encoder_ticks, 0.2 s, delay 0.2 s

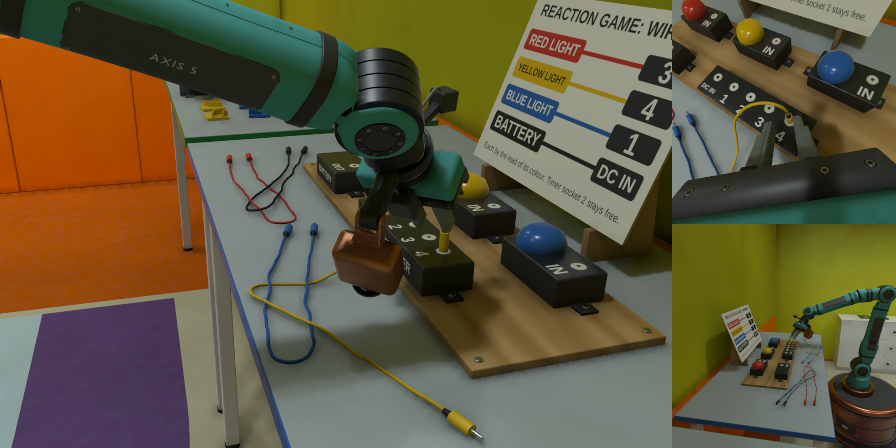R joints 8 -13 124 39 42 114, 620 13 103, 56 34 -75, 55 -83 4, 26. Camera 174 -626 418, 41 83 -39, 90 -44 1
2142,1898,3464,2491,2523,3345,26

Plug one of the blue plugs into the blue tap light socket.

2013,1846,3453,2393,2588,3384,26
